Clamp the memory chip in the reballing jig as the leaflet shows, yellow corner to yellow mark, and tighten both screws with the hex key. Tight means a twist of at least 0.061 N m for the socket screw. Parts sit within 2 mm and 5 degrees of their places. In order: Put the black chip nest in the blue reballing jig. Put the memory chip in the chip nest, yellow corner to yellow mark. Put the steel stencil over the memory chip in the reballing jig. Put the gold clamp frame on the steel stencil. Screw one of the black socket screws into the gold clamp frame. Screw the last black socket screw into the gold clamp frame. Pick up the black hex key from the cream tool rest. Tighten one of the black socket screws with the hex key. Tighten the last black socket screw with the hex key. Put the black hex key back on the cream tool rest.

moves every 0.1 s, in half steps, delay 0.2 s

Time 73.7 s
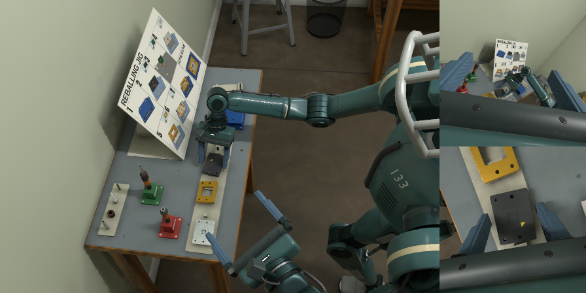C557 R468806437486590458405500530067e549767454 L488698340447508584579470553110e533767281

R500498500500500500484
hold
R500500500
hold
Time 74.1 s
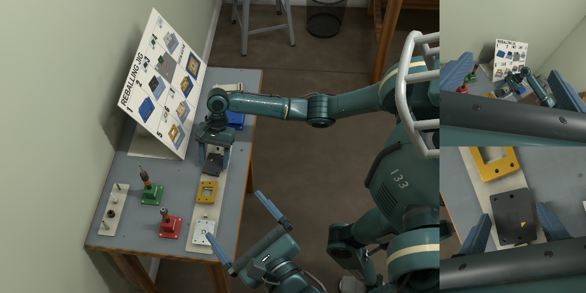C557 R468806437487590458405500530057e550767454 L488698340447508584579470553110e533767281

hold
R500500500500500500494
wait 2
R500486500
R500468500
R500454500
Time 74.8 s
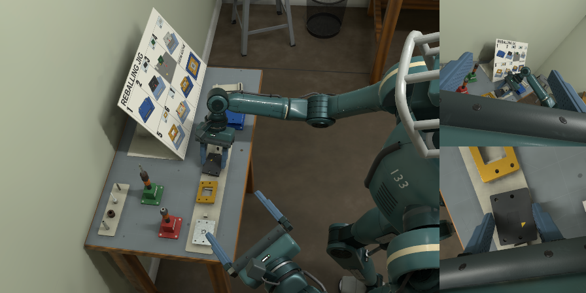C557 R468805437487590458405500530055e550767454 L488698340447508584579470553110e533767281

R500448500
R500452500
R500464500
R500480500
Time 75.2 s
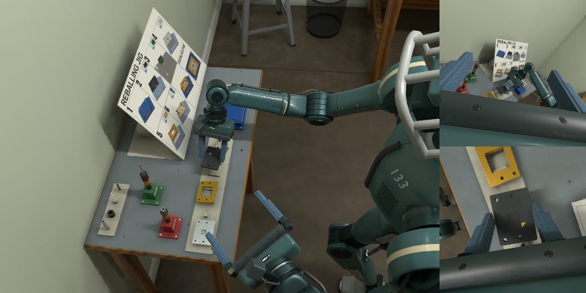C557 R468794437486590458405500531055e548765455 L488698340447508584580470553110e533767281

hold
hold
R504500508507486505500
R508500517514468512500
